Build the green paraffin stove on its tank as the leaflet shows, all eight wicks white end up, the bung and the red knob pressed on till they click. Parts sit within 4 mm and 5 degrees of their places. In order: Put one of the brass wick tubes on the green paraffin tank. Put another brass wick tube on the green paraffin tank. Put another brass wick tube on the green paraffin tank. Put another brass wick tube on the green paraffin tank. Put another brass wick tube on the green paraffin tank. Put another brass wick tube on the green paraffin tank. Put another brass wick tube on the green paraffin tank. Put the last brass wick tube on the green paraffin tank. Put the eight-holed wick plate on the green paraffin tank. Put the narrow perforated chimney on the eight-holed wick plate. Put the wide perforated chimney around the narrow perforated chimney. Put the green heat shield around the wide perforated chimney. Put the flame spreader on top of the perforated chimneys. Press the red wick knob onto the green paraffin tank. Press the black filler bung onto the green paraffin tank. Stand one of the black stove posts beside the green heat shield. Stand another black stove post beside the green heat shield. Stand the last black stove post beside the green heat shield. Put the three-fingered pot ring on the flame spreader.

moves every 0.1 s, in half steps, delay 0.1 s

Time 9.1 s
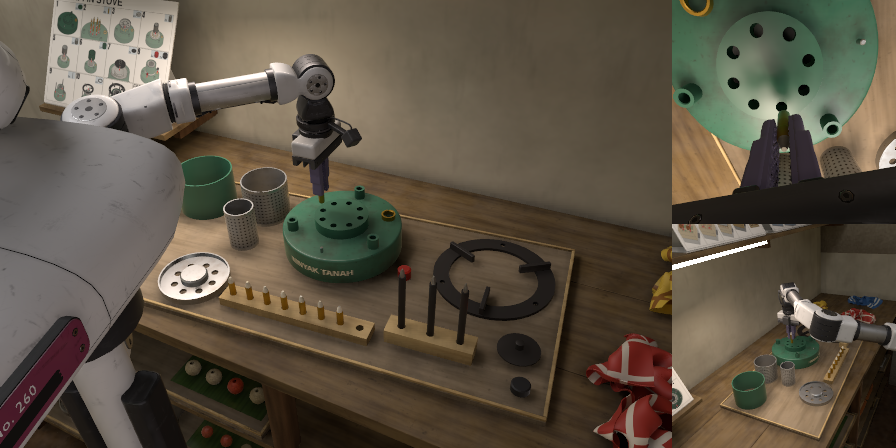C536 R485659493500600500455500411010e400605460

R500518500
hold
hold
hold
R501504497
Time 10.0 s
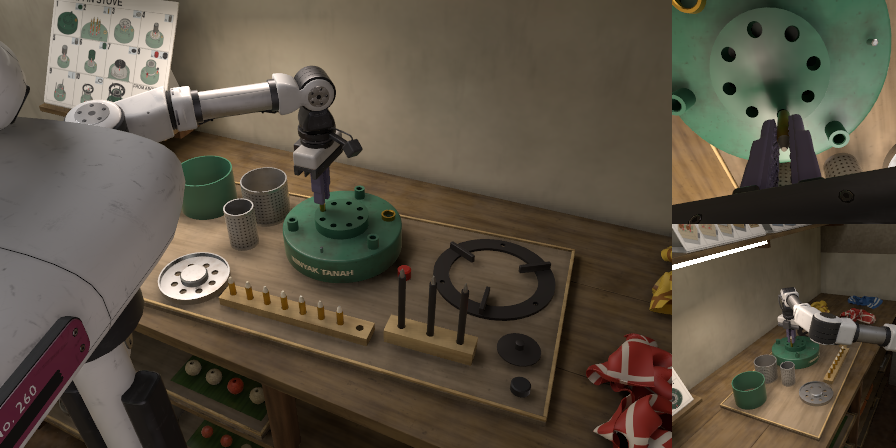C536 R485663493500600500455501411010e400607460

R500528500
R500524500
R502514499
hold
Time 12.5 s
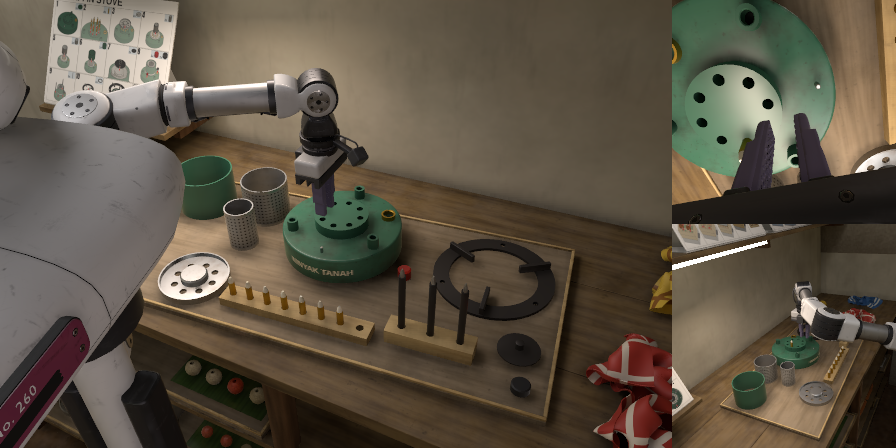C536 R487658471500600501455501411019e398601458

R514514400
R514514400
R514516400
R512520401
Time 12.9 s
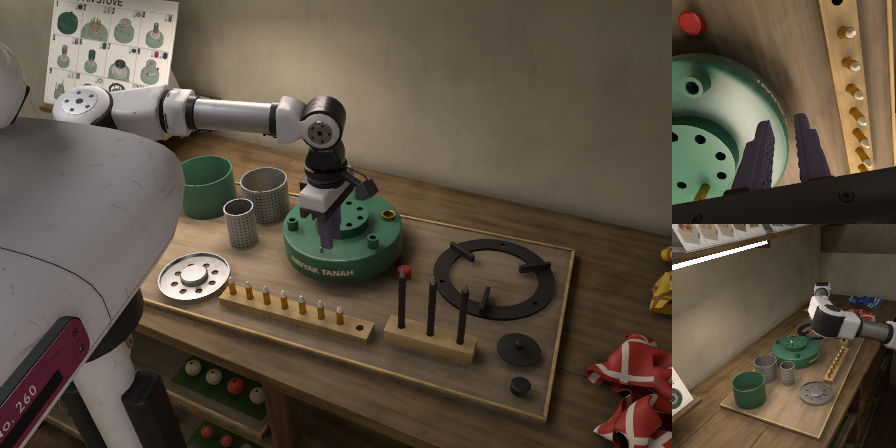C536 R490661453500600501455501411019e399599458

R512528405
R509540423
R507552445
R502562471
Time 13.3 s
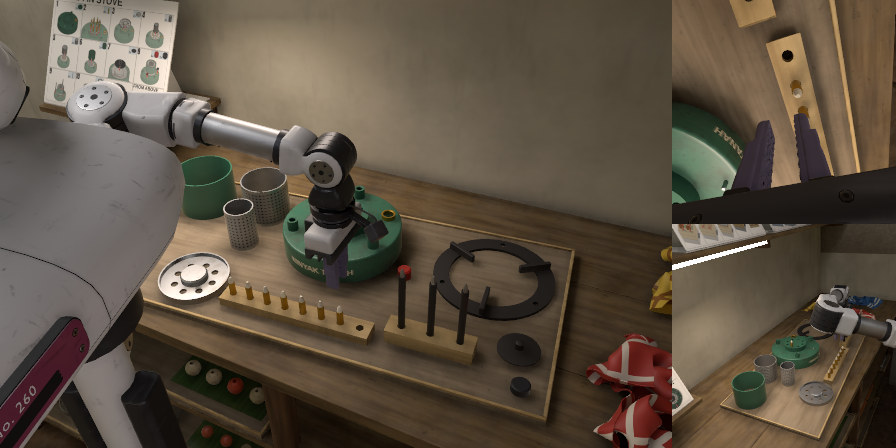C536 R492668433500600501455501411019e407599459

R501566490
R501556497
R500542500
R500524500
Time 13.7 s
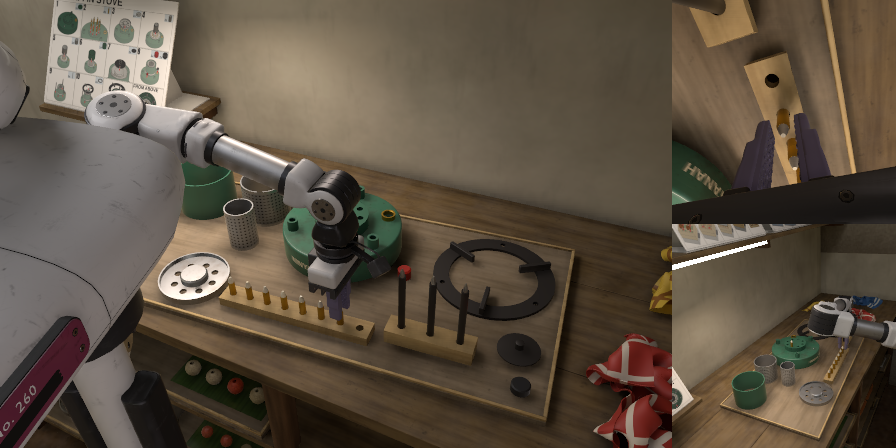C536 R493681430500600500455500411019e409604461

R498512501
hold
hold
hold
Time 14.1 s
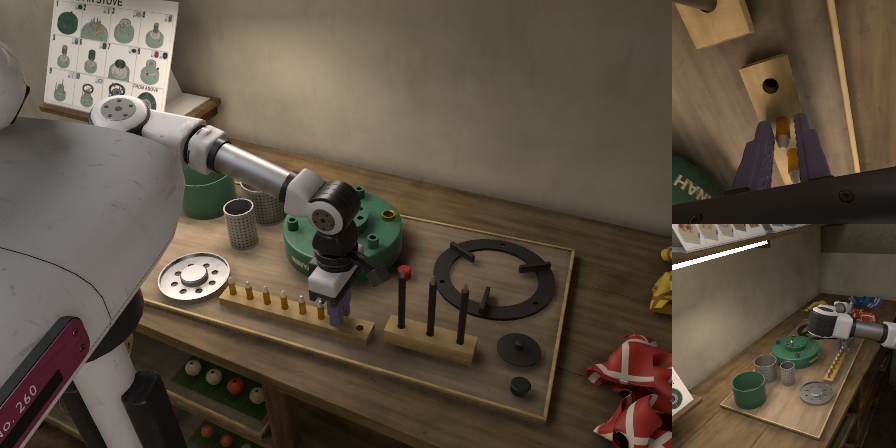C536 R492683430500600500455500411019e409605461

R500500500500500500481
hold
hold
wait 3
R500496500
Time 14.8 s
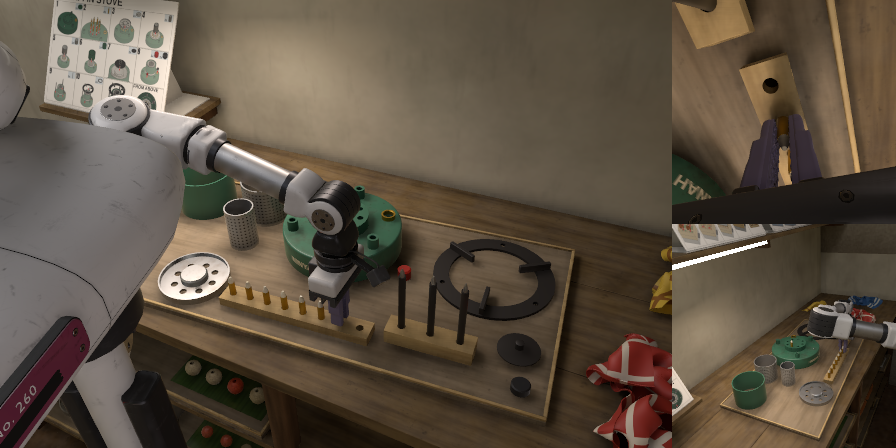C536 R492683430500600500455500411011e409605461

R500488500
R500474500
R500460500
R504452514
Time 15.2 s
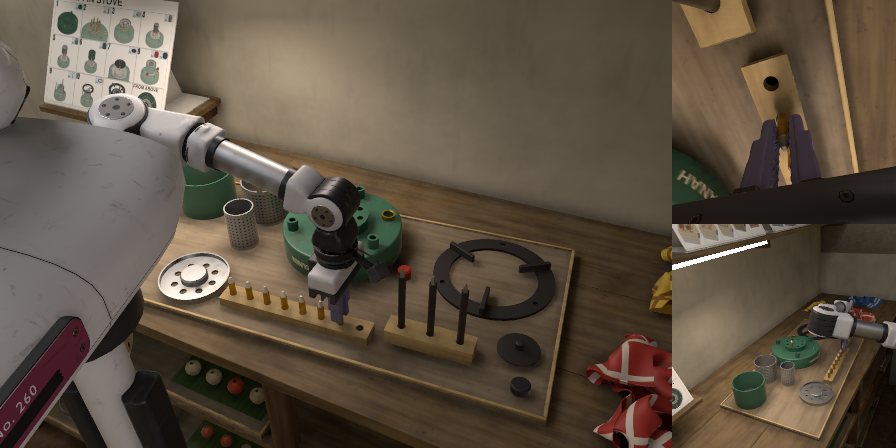C536 R492680430500600500455500411010e409604461

R509448539
R513452566
R516456588
R519460600
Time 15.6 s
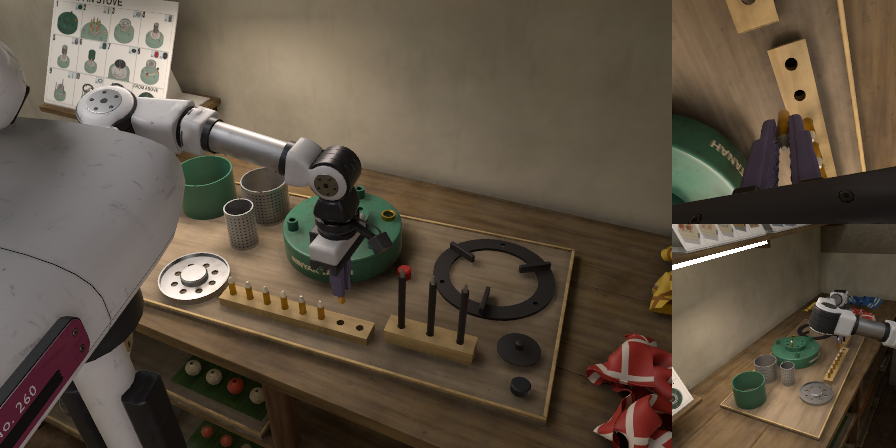C536 R494669440500600500455500411010e406600459

R521464604
R521466604
R521466604
R520466602
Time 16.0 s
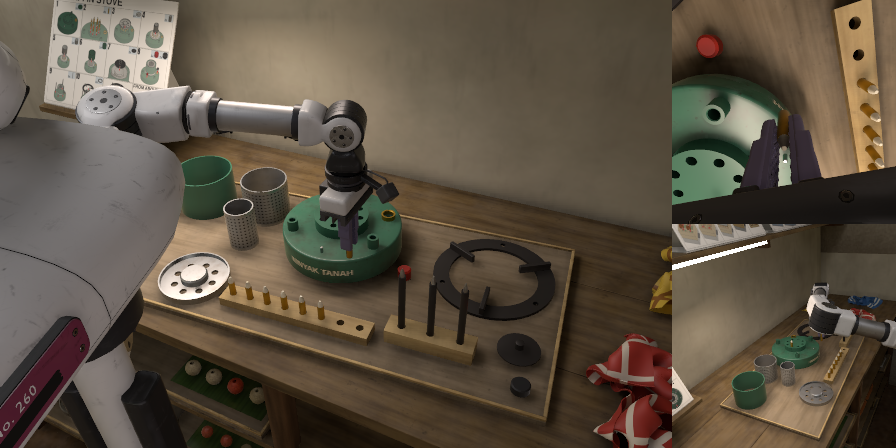C536 R499661461500600500455500411010e408601460

R520468599
R517480589
R513496571
R510514545
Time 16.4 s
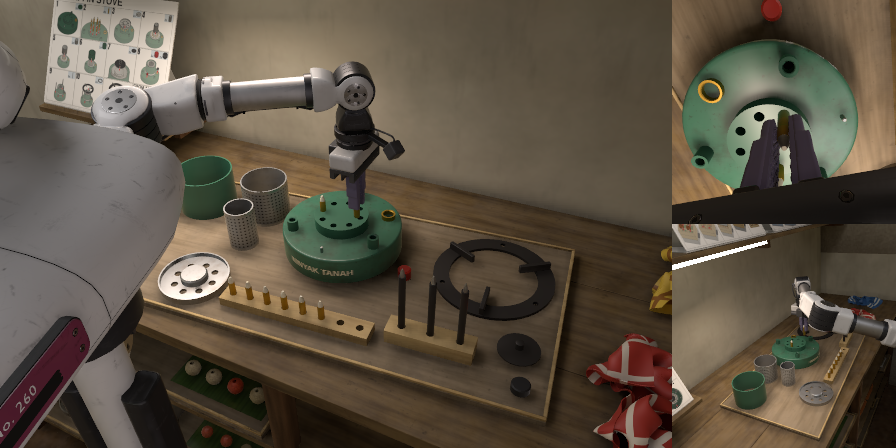C536 R502655481500600499455500411010e415602460

R505528520
R502530503
R500518500
R500506500500498500500
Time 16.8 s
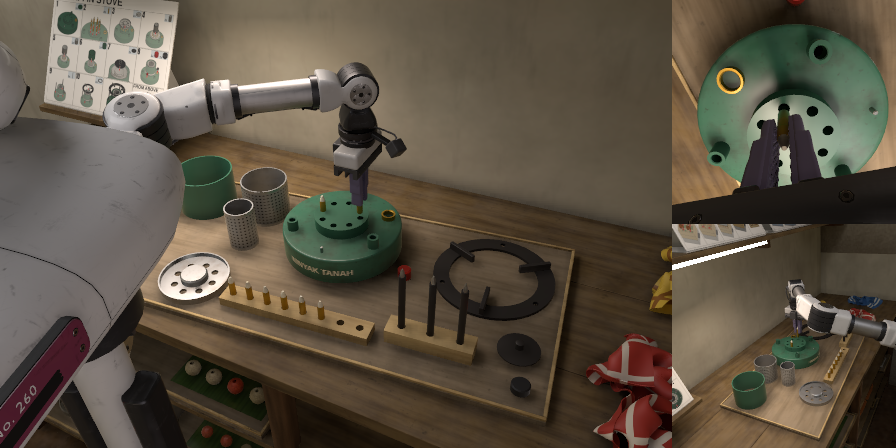C536 R503660485500600500455500411010e416604461

hold
hold
hold
R499504498
R499508498
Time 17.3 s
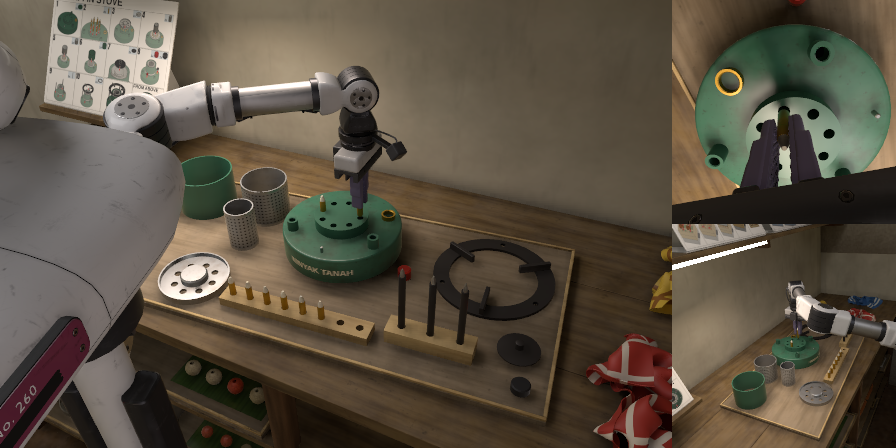C536 R503660485500600500456500410010e416605461

R500512500
R500516500
R502522499
R500528500
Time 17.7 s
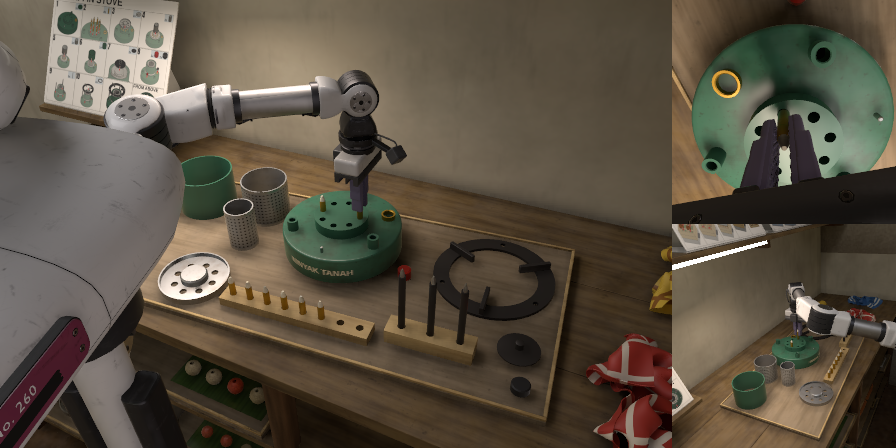C536 R503663485500600500456500410010e416606461

R500524500
R499514498
R499506498
hold
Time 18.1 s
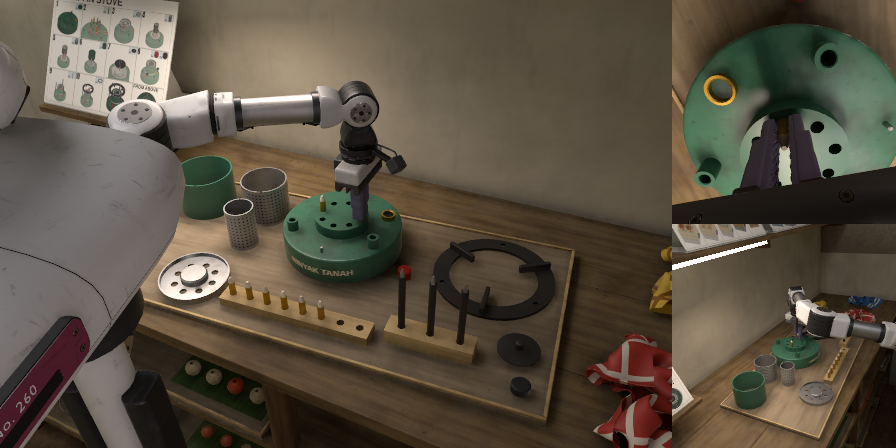C536 R503667485500600500456500410010e415608462

hold
R500502500498500501510
R500502500498500501509
hold
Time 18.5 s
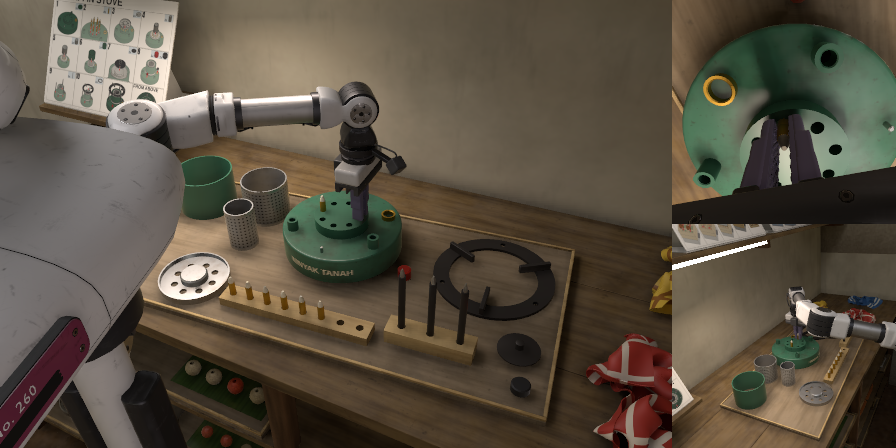C536 R503667485500600500456500410010e415608462

hold
hold
hold
R500496500
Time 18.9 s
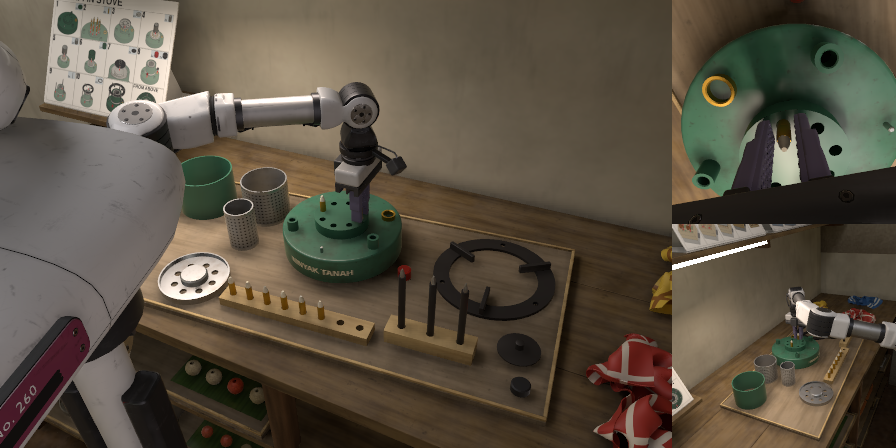C536 R503668485500600500456500410019e416608462

R500488500
R500474500
R500458500
R500448496
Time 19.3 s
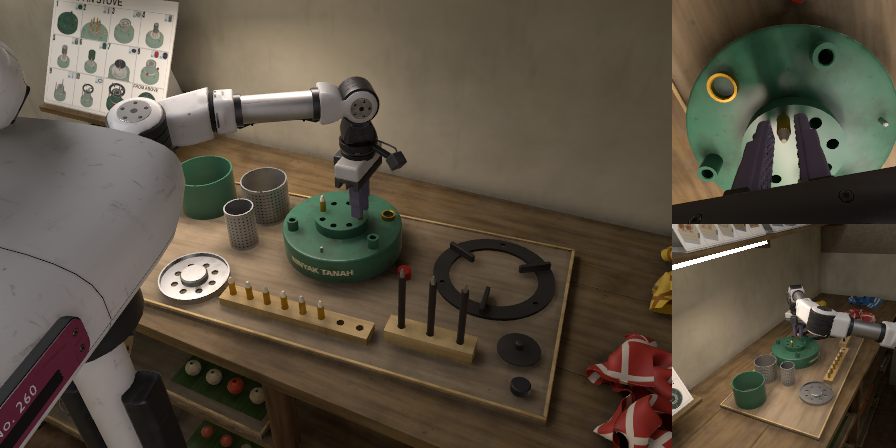C536 R503663485500600500456500410019e416606461

R493458481
R483476459
R475496433
R467510415
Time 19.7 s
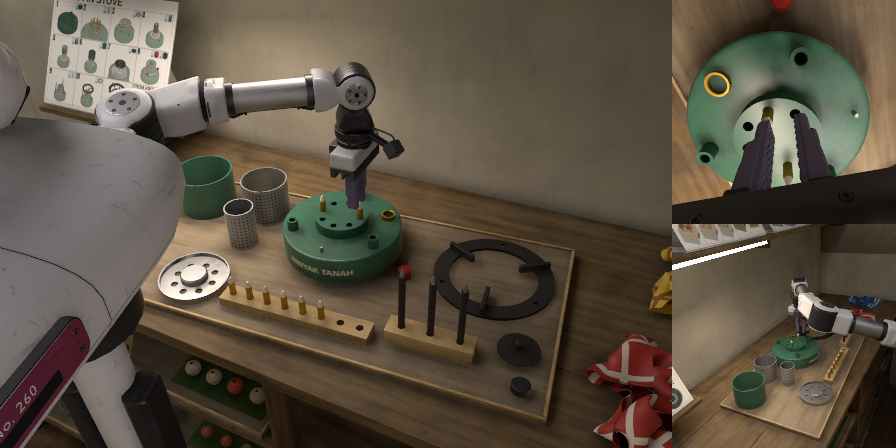C536 R500657477500600500456500410019e411601460

R464520405
R463524404
R464524403
R464524403
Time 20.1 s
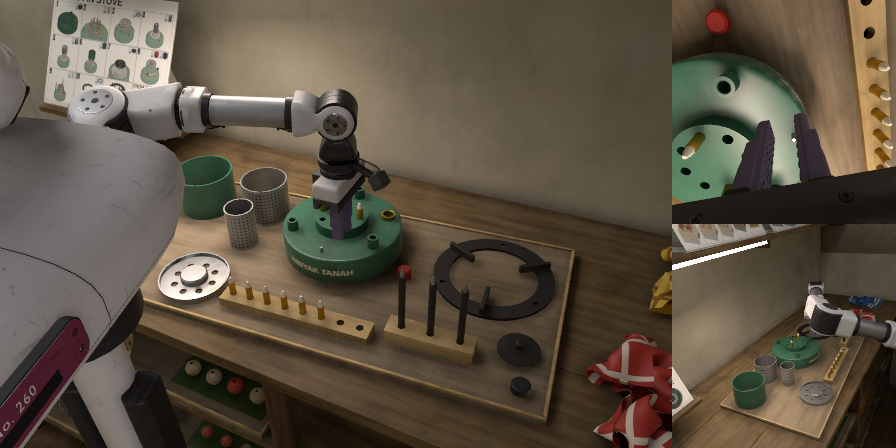C536 R493662457500600500456500410019e402600459

R464526403
R465530407499500498500
R471534422
R478540441
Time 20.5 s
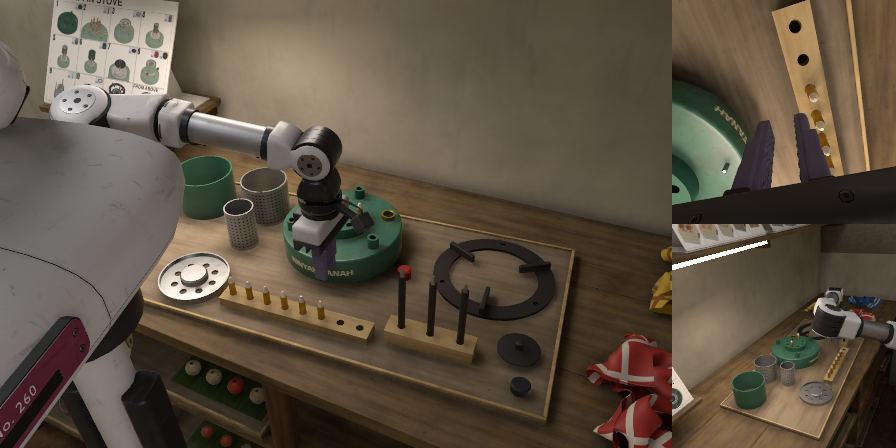C536 R486668438500600501456501410019e397599457

R488554468
R496564489
R499558498
R499542498
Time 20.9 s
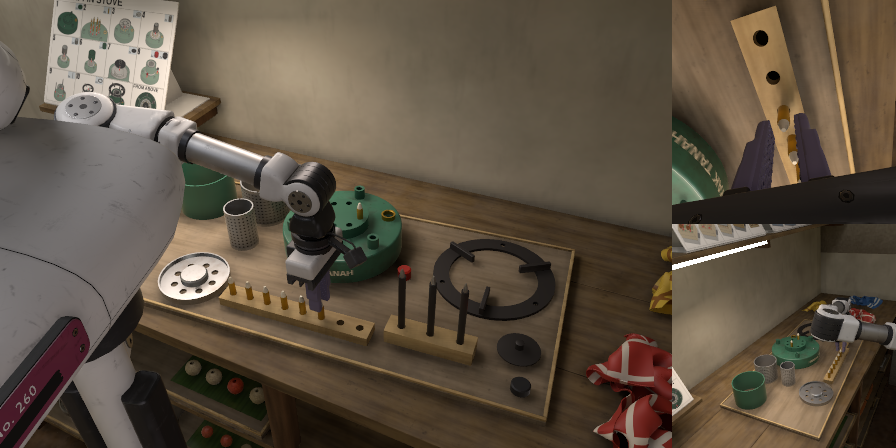C536 R484679434500600500456500410019e398602459

R500524500
R500512500
hold
hold
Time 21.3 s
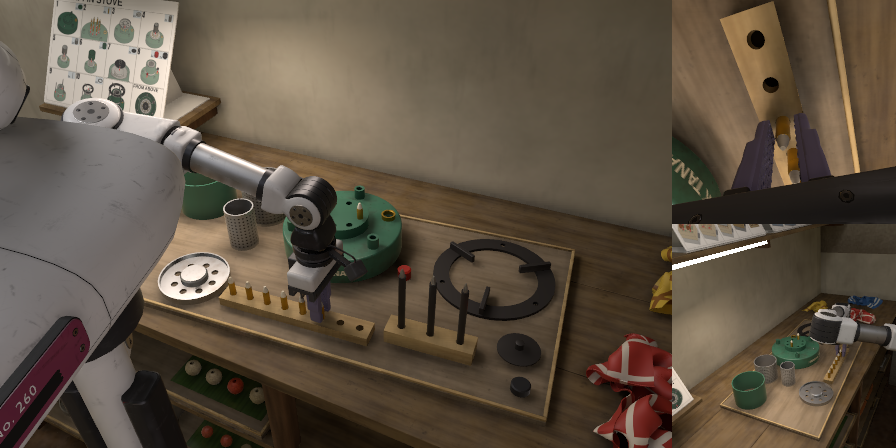C536 R484683434500600500456500410019e399605460

hold
R500500500500502500481
hold
R500500500500500500500
hold
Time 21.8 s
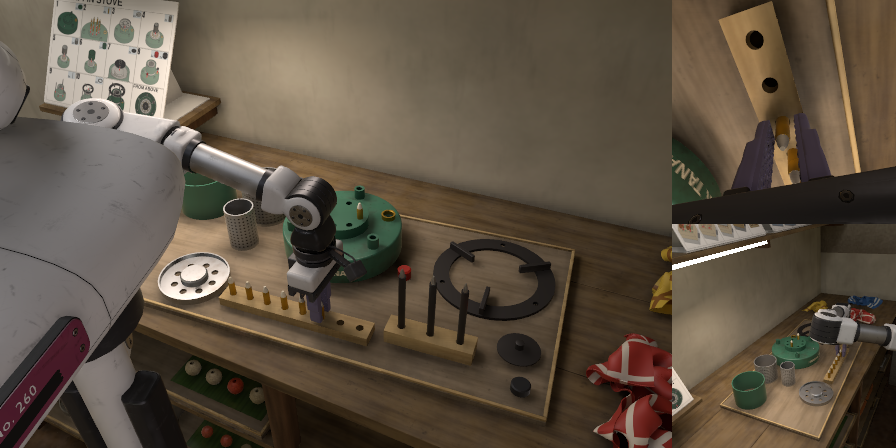C536 R484683434500600500455500410012e399605460

hold
hold
R500496500
R500488500
R500474500
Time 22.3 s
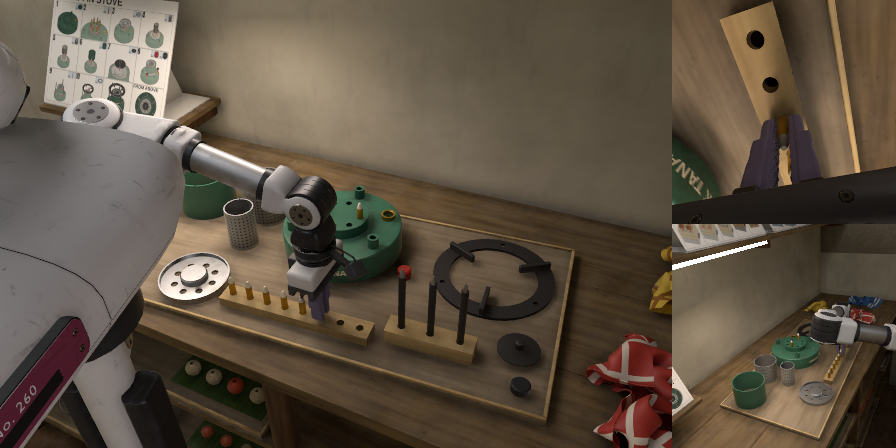C536 R484682434500600500456500410010e399605460

R500460500
R502450515500498500500
R502446540500494500500
R507446568500490500500
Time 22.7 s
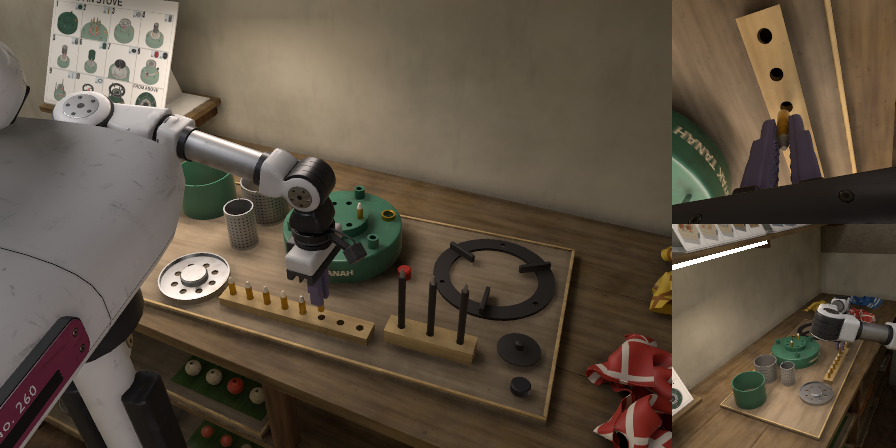C536 R484674436501600500456500410010e397602458

R510450589501484502500
R510454601501482502500
R509456603500480500500
R509456603500480500500
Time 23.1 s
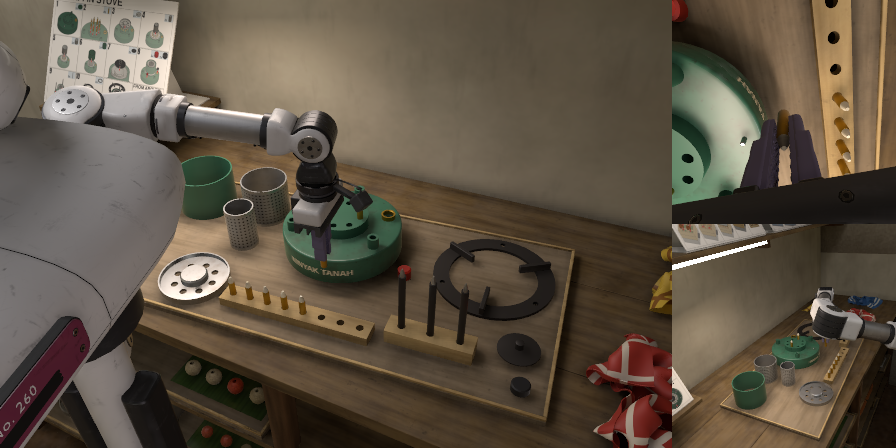C536 R486662457500600500469500405010e395599457

R509458603501480502500
R510460605503480501500
R510460605503480501500
R510468605500482500500
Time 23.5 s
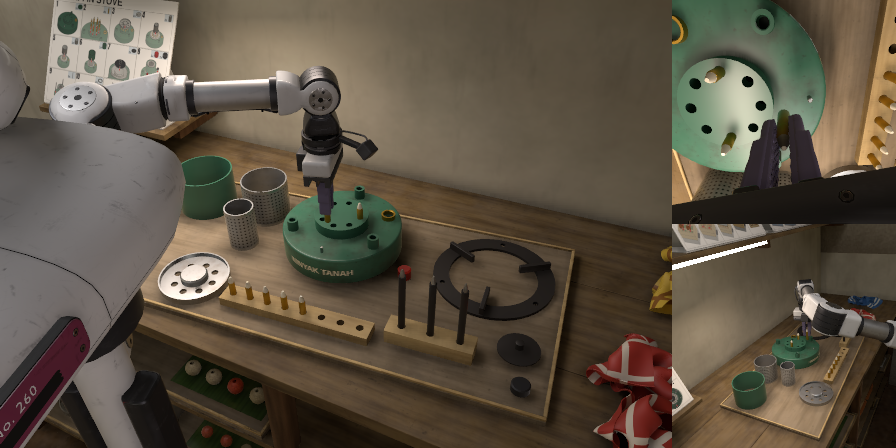C536 R488653479500600500483500402010e400597457

R511482602500482500500
R508506586503486501500
R505532557503490501500
R502548531
